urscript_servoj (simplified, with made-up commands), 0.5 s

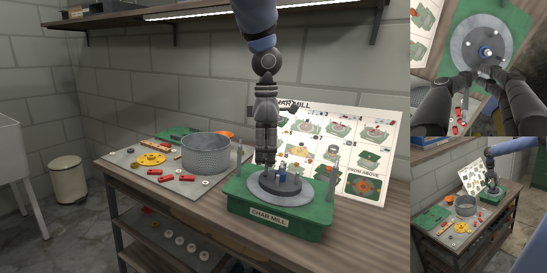R joints 111 38 -130 83 -71 15 -87, 864 -422 149, -3 -11 -99, -77 -63 10, 0, tips 0 -12 176, 15 11 178, -15 4 175. Torso joints 735. Base. Camera 351 -758 433, 61 71 -35, 76 -65 1
servoj([1.9353, 0.6642, -2.2684, 1.4550, -1.2417, 0.2684, -1.5269])
rq_move(255)
set_thumb([0.000, -0.012, 0.176])
set_index([0.015, 0.011, 0.178])
set_middle([-0.015, 0.004, 0.175])
set_torso([0.735])
set_base([0.000, 0.000, 0.0000])

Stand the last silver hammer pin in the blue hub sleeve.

servoj([1.9216, 0.6632, -2.2685, 1.4510, -1.2326, 0.2605, -1.5259])
set_thumb([0.000, -0.005, 0.173])
set_index([0.015, 0.001, 0.173])
set_middle([-0.015, 0.003, 0.175])
set_base([0.000, 0.000, 0.0005])
